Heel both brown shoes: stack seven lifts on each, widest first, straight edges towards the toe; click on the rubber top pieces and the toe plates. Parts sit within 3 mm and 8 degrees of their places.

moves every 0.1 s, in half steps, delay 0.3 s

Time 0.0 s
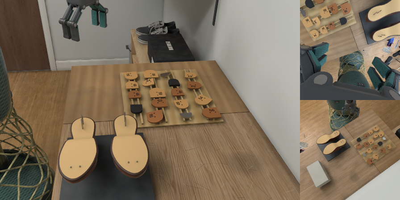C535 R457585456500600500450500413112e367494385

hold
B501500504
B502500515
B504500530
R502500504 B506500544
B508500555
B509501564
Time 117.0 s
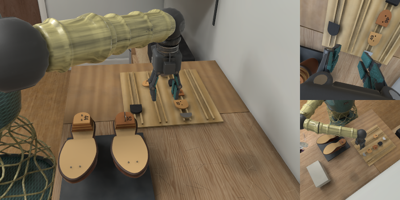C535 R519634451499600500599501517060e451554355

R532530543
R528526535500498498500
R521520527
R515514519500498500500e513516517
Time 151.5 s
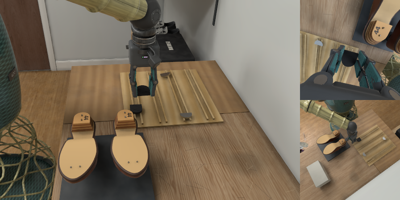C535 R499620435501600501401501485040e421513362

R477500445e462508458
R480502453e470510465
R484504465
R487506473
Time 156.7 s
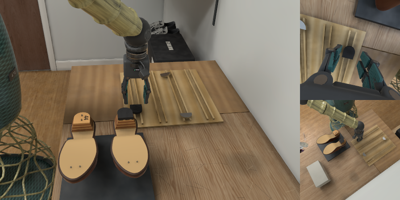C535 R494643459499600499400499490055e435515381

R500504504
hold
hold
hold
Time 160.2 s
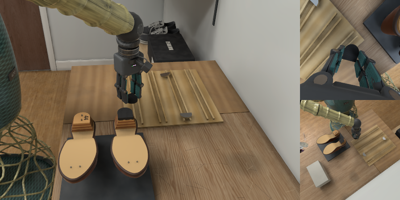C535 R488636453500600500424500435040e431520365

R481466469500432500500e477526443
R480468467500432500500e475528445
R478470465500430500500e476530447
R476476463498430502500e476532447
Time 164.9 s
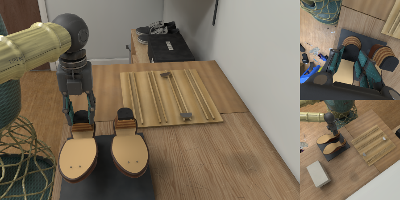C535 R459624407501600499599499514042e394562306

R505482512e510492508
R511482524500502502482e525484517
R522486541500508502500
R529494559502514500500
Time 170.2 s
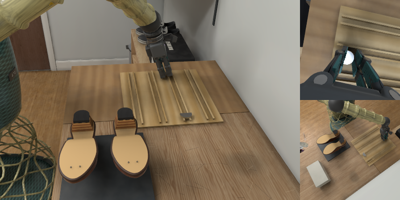C535 R522652522532595504504502400024e459534428

R473462431e479470427
R470464413498498506500e476472411
R470466403498498508500e472474403
R469468401498498508500e469478401
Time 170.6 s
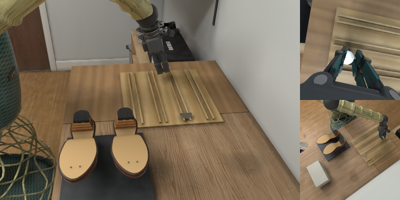C535 R518645515531595504504503400024e456530421

R469468401498498506500e465482401
R469468401498498506500e461484402
R469466401498498506500e459488402
R467466401498500508500e455492402
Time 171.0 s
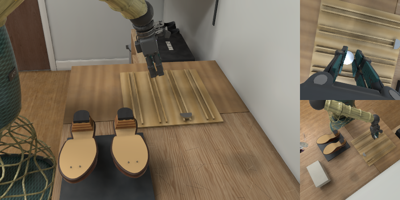C535 R511637494527596504506503400024e450524401

R469468401498500508500e452496404
R469468401496498506500e450500406
R469468401496498506500e446504406
R470468403498498508500e442508409
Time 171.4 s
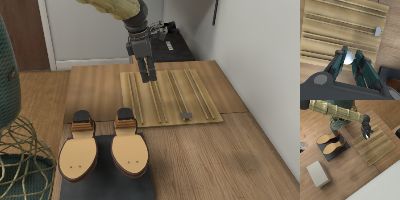C535 R504630472523597504506503400024e440521379

R469468401498498508500e440512409
R467472401498498506500e438514411
R467478399498498506500e436520415
R467484399496500506500e436528417
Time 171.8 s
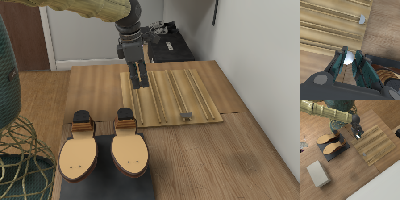C535 R497623451518598504508502400024e427522358

R465492397496500508500e436534419
R465498397496498508500e434538421
R465498397496498506500e432542425
R465500397496498506500e431546427
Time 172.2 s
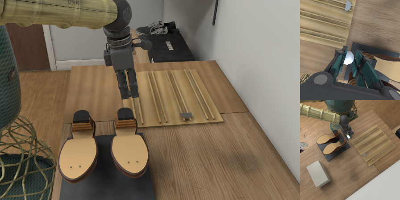C535 R489618429514599503509502400024e413526338

R465500397498498506500e429552429
R465500397498498506500e429558433
R465500397496498508500e431560439
R466500403496498508500e435562447
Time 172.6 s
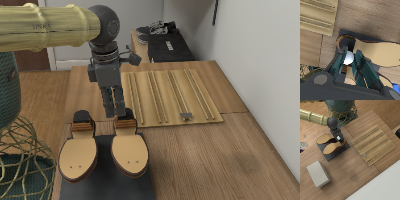C535 R481618406510599502511501401024e397536321

R468500409496498506500e445580446
R472500417496498506500e460598448
R477500425496500506500e468596457
R479502437496500506500e473574471
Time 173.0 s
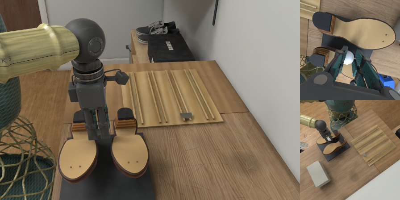C535 R473618385506600502513501401024e381550307

R482500449496498506500e477550481
R486500459e479534487
R490504466
R493506478
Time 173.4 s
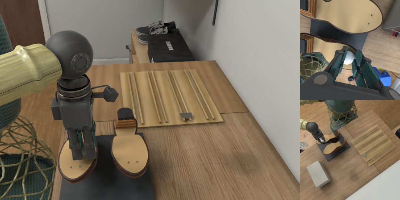C535 R468619369502600501514501401024e372570297

R496504490
R498502498
hold
hold
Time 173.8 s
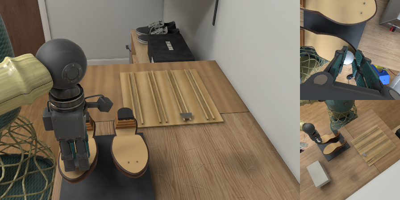C535 R466620363500600500514500401024e368578294

hold
R498504502
R496510502
R498512502
R500510502
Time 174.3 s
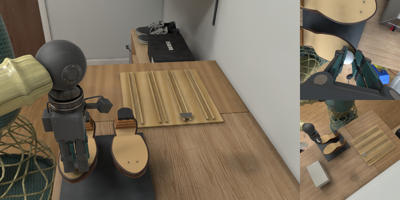C535 R465620363500600500514500401024e368578294

R500510502
R500512502
R498516500
R498522500
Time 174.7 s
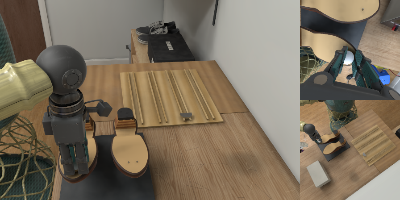C535 R465623363500600500514500401024e368579294

R498526500498500500500
R498526500
R498528500
hold
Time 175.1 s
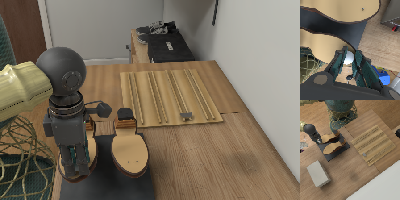C535 R465623363502600499514499401024e368579294

hold
R498518500502500502500
R498508500
R498502500
R498496500500500504500
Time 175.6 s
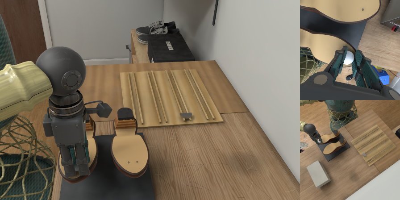C535 R465623363501600499514499401024e368579294

hold
R498494500500500502500
hold
hold
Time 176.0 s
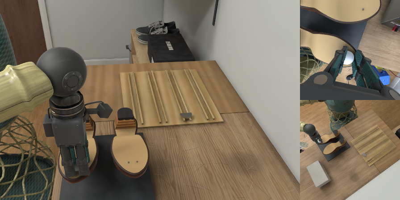C535 R465623363500600500514500401024e368579294

R498496500500500500512
hold
R498492502
R502488504
R506484510
R515482519
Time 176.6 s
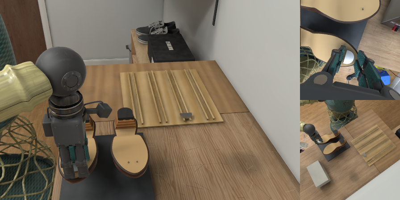C535 R465623363501600500514500401036e367579294

R528488535
R538494550
R549496566e566426539
R560498575e578424548
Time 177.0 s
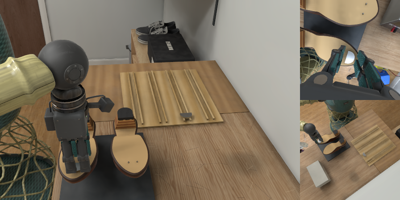C535 R467620365500600500514500401036e370575295

R564500581500500500500e585428556
R566500583e587436560
R566500583e587444564
R566500583e583450566
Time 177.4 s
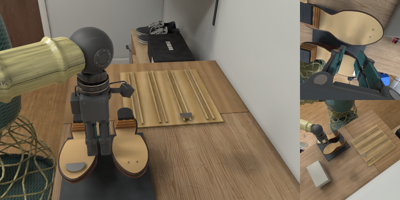C535 R478619378500600500514500401036e384559303

R566500583e581460568
R566500583e579468568
R566506583e577474571
R564514581e575482571
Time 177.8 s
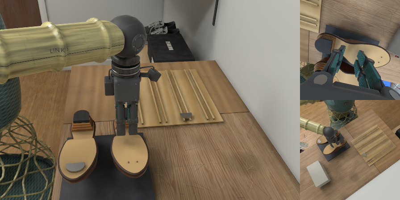C535 R494619398499600499514499401036e408543322

R562526579e575492569
R560538575e573502567
R559548573502498498500e571510567
R557552571e569516567
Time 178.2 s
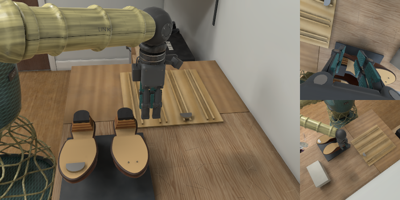C535 R507621414499600499514499401036e421539334

R555552570e567520567
R553550566e563522565
R549546560e555524560
R545540554e549524554
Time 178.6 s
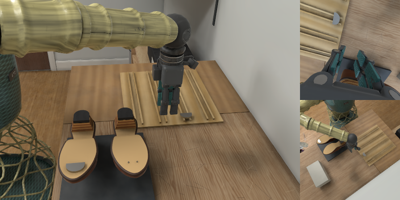C535 R522632432499600500515500401036e442542353

R538534546e540524546
R532530539
R525524529
R519516523
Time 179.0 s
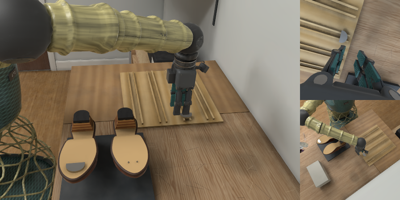C535 R532641444499600500515500401036e453547365

R513512515
R506508510
R504502504
hold
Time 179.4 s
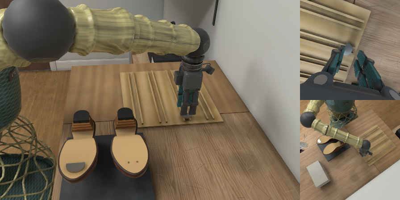C535 R537646450500600500515500401036e457549371

hold
hold
R498508502
R498516502
R498524502
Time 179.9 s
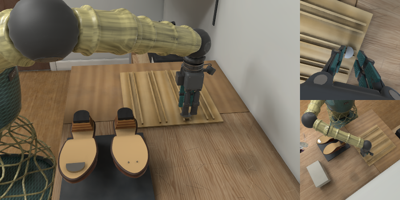C535 R538647451500600500515500401036e458550372

R500524502e508514502
R500520502e506514500
R500514502e504508500
Re502504500
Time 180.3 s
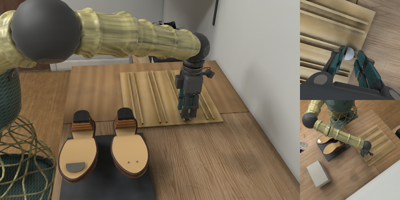C535 R538651452500600500515500401036e458551372

hold
hold
R500500500500502500477
hold
hold
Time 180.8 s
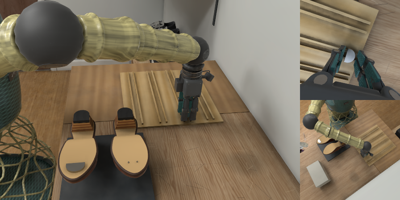C535 R538654452500600500515500401036e459553372

R498498500
hold
hold
hold
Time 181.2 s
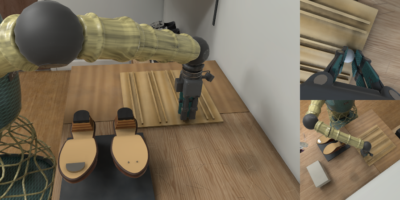C535 R538654452500600500514500401023e459553372

R500492500
R500482500
R496466492
R491456480
R480452459e470478459
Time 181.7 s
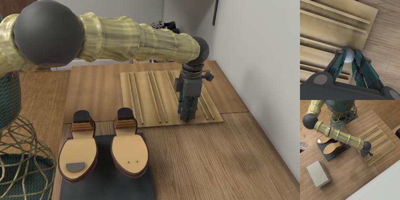C535 R538653452500600500514500401023e459552372

R469452439e459480440
R462454424e449478430
R458454416e443480427
R458452414e438484425
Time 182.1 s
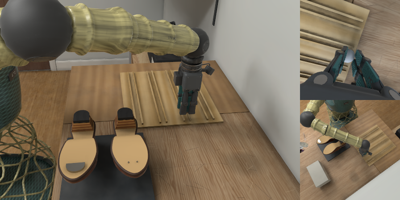C535 R536644447500600500514500401023e454548367

R458454414e437486427
R456454412e435490431
R456454412e433494433
R458454414e433498435
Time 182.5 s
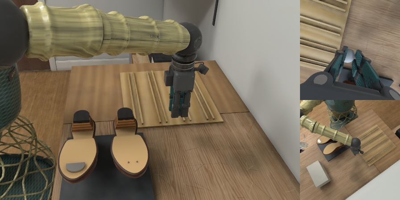C535 R527634429501600501514500401023e441543351

R458458414e433502437
R456466410e429508435
R454476406e429518435
R456486408e431524439
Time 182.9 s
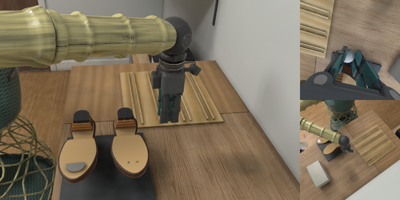C535 R517624410501600501514501401023e426542335

R458494414e437528445
R462498424e444528453
R467500433e450528460
R471500441e456526466
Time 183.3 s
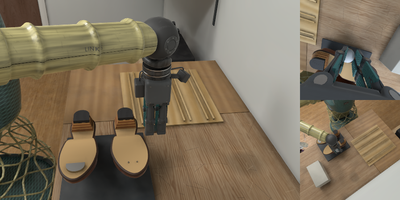C535 R506619388501600501514501401023e406548318

R476500451e465522474
R480502463e473518479
R487504473e479516485
R491504482e488512491
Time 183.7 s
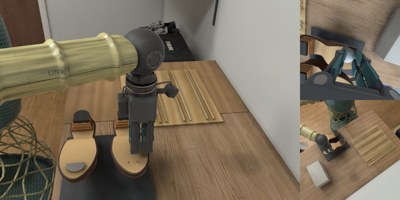C535 R499618373500600501514501401023e395554310

R496504490
R498500496
hold
hold
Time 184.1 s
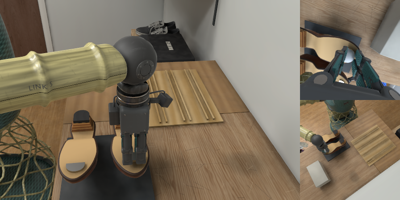C535 R496620368500600500514500401023e392556307

R500500502
hold
R500504500
R500510500500498500500
R500512500
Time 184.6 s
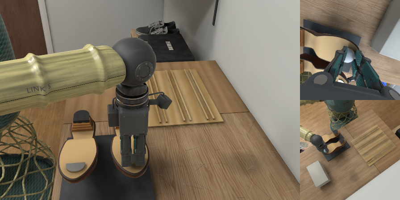C535 R496620367500600500514500401023e392556307

R500510500
R500508502
R500510502
R498514500498500500500
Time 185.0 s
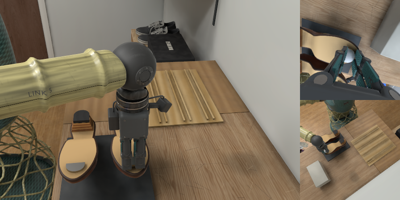C535 R496622367500600500515500401023e392557307

R498520500
R500526500
R498528500
hold
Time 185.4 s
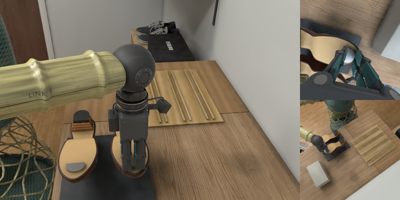C535 R496623367501600500515499401023e392557307

hold
hold
R498518500
R498510500
R498504500
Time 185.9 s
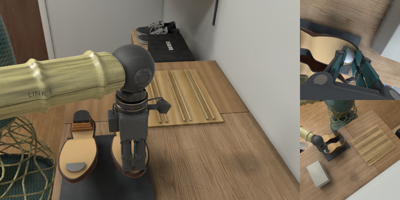C535 R496623367501600499515499401023e392557307

R498498500
hold
R498496500
hold
hold
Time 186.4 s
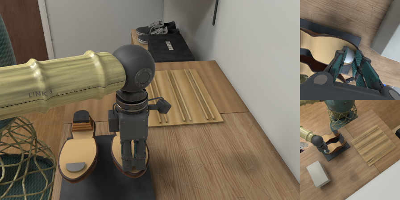C535 R496623367501600499515499401023e392557307

R498498500502500502513
hold
R498492500500500502500
R500484502500500502540e502500500
R500468502500500500540e500496502
R498452502500500500540e496488504
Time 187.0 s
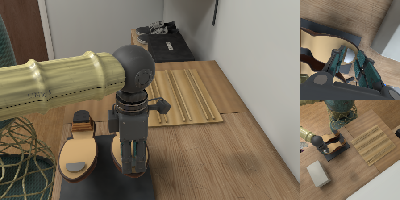C535 R496623367500600500515500401037e392557307

R490434504500500500539e490482504
R480428509e484480503
R463430514e476484499
R445436521e468490493
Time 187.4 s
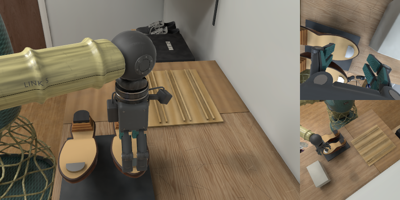C535 R495615367500600500515500401092e391556307

R437448523e465498490
R435458525e465500490
R441466523e472502491
R451470518
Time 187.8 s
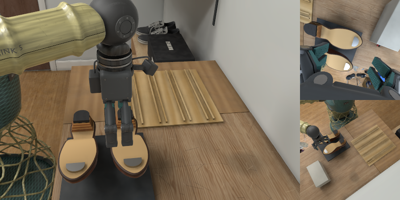C535 R484599371501600500515500401112e384552306

R461478514
R468484511
R478488509
R488492507
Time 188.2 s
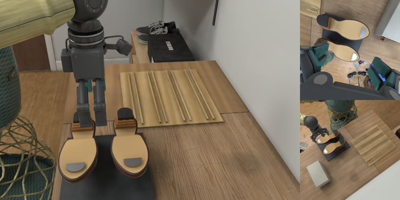C535 R474593375501600500515500401112e379553305

hold
hold
hold
hold
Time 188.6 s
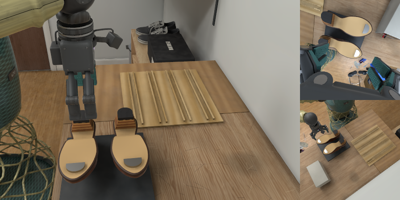C535 R470590377500600500515500401112e376553304

hold
hold
hold
hold
